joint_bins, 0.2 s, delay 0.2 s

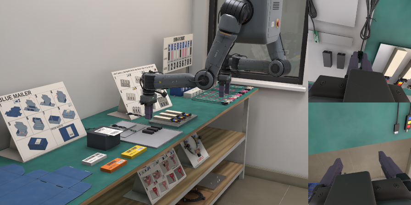R joints -29 -10 16 125 -10 -95 -9, 251 -300 911, 0 0 -100, 0 -100 0, 94. L joints 14 3 8 74 -60 -88 51, 482 247 863, 0 -1 -100, -1 -100 1, 12. Torso joints 586. Base. Camera -551 2058 1476, 47 -85 -25, -87 -49 1

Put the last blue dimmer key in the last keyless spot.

128 128 128 128 128 128 128 255 132 137 116 114 141 144 122 18 128 128 128 128
